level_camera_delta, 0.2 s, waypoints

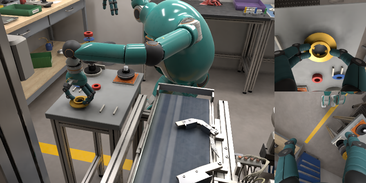R -156 325 1378, 0 100 0, 47 0 -88, 126, tips 0 -75 146, 12 74 147, -12 74 147. L -245 582 845, -1 100 0, -94 0 34, 44, tips 0 31 131, 12 -30 131, -12 -30 131. Base. Camera 597, 0 53 85, 100 0 0

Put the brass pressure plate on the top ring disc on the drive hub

R500500500 L500476500500498499485t500487494i500512496m500512496 B500500500
